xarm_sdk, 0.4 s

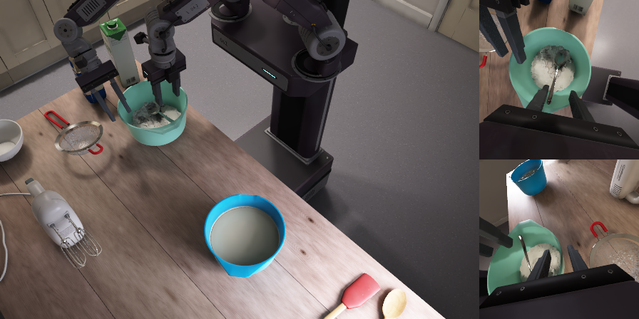R 563 -124 119, 1 65 -76, 97 -17 -14, 40. L 434 -54 152, 1 -10 -100, -100 5 -2, 49. Camera 880 734 1041, -40 -43 -81, -73 68 0
right.set_servo_cartesian([562.5, -124.1, 118.8, -169.5, -39.6, 73.2])
right.set_gripper_position(312)
left.set_servo_cartesian([434.4, -54.2, 151.9, -179.1, -5.6, -93.2])
left.set_gripper_position(381)

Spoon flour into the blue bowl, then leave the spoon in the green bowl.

right.set_servo_cartesian([555.3, -151.4, 164.2, -169.5, -39.6, 73.2])
left.set_servo_cartesian([419.7, -29.2, 201.9, -179.5, -5.3, -93.2])
left.set_gripper_position(380)
